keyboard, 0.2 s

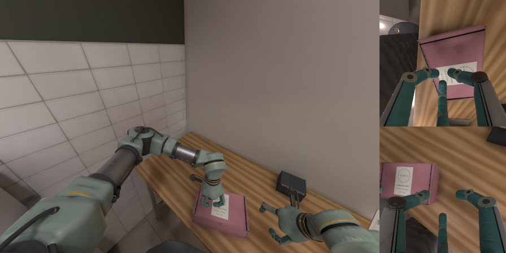R 312 553 226, -9 88 47, 72 38 -58, 60, tips 0 -38 146, 33 19 147, -33 19 147. L 95 588 306, 4 100 -4, -3 5 100, 19, tips 0 19 144, 14 -8 144, -15 -9 144. Base. Camera 1524, 0 53 85, 100 0 0

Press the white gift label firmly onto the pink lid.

R> d1 L> d27 f20 s6 q1 j1 z15 thumb 0 5 2 index 6 -4 3 middle -6 -3 3
